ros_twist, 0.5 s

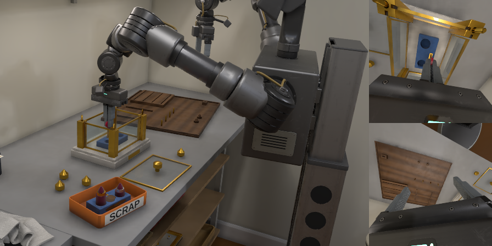R 366 -285 1082, 0 0 -100, -46 89 0, 110. L 581 84 899, 0 -1 -100, 98 -19 0, 3. Base. Camera 40 1338 1423, 21 -91 -35, -96 -25 8

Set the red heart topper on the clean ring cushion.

right_twist: {linear: {x: 0.000, y: 0.000, z: 0.000}, angular: {x: 0.00, y: 0.00, z: 0.00}}
right_gripper: {position: 0.110}
left_twist: {linear: {x: 0.000, y: 0.000, z: -0.002}, angular: {x: 0.00, y: 0.00, z: 0.00}}
left_gripper: {position: 0.038}
cmd_vel: {linear: {x: 0.000, y: 0.000}, angular: {z: 0.000}}
